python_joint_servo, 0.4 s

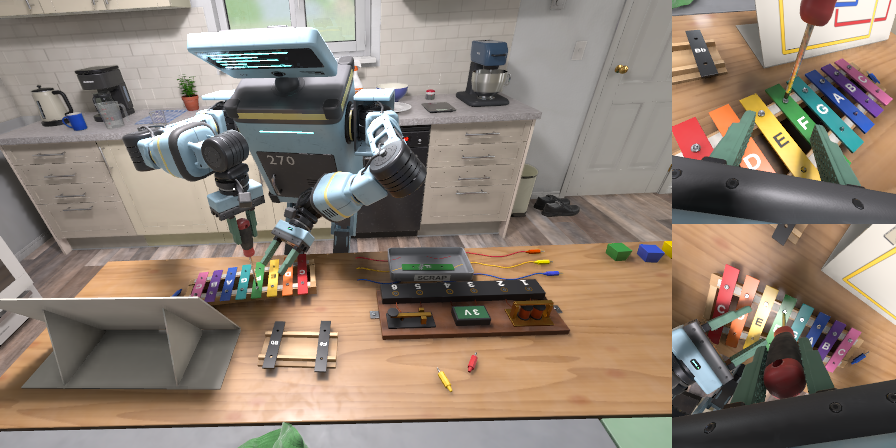R joints 117 10 -82 86 -88 99 19, 491 6 208, -1 -1 -100, 84 -54 0, 32. L joints 117 21 -130 133 3 -78 -63, 432 32 71, 76 -36 -54, -43 -90 0, 60. Torso joints 423. Base. Camera 1067 397 637, -81 -23 -53, -24 97 -5
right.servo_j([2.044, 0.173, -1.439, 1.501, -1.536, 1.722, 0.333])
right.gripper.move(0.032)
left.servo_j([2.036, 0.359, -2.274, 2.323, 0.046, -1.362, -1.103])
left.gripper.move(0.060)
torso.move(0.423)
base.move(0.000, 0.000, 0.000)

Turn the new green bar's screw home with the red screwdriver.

right.servo_j([2.051, 0.175, -1.450, 1.514, -1.537, 1.715, -0.548])
right.gripper.move(0.000)
